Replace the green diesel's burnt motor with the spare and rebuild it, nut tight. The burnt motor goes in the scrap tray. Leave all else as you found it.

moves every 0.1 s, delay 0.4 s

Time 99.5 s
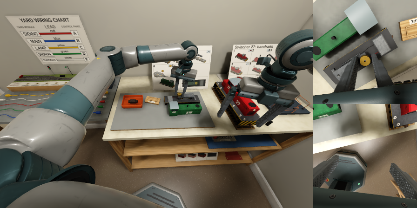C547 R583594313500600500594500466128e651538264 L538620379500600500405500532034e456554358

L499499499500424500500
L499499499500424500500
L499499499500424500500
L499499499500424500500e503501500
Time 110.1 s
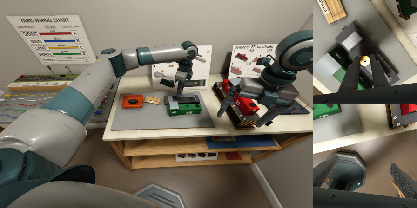C547 R583594313500600500594500466128e651538264 L538621379500600500557500582025e456557358

L499499499500573500500
L499499499500573500500
L499499499500573500500
L499499499500573500500e501499500
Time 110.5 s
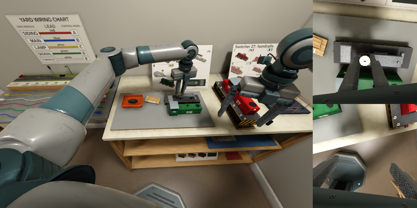C547 R583593313500600500594500466128e651538264 L538620379500600500599500517025e456555358

L499499499500573500500
L499499499500573500500
L500499499500573500500e503498500
L500499499500573500500
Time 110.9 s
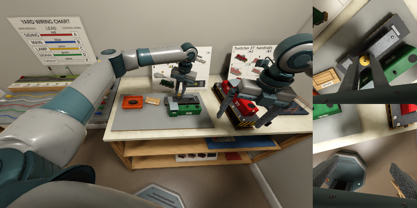C547 R583596313500600500594500466128e651539264 L538622379500600500581500441025e456557358

L500499499500573500500
L500499499500573500500
L499500499500573500500e503500500
L499500499500573500500
